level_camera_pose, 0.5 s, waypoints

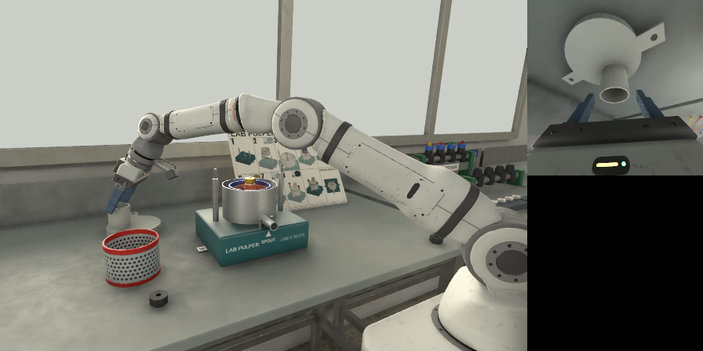R -377 244 755, -50 87 -1, 2 0 -100, 76. Camera 332, 0 21 98, 100 -2 0
R406561439450587499502500400076

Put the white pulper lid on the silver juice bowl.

R406567439450586499502500400076
